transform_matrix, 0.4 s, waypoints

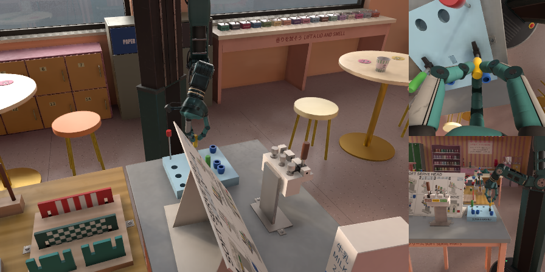R 189 -221 125, 0 0 -100, -5 100 0, 12, tips 0 -13 152, 12 7 152, -14 8 152. Base. Camera 750 -1090 750, -44 74 -52, 86 51 0
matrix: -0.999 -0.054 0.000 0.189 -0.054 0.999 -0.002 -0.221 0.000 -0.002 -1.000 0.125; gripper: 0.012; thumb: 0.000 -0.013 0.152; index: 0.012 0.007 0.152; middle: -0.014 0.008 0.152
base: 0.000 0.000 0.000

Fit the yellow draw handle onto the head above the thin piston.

matrix: -0.998 -0.054 -0.012 0.308 -0.054 0.999 -0.003 -0.243 0.012 -0.002 -1.000 0.218; gripper: 0.000; thumb: 0.000 0.003 0.143; index: -0.007 -0.004 0.139; middle: 0.007 -0.005 0.139
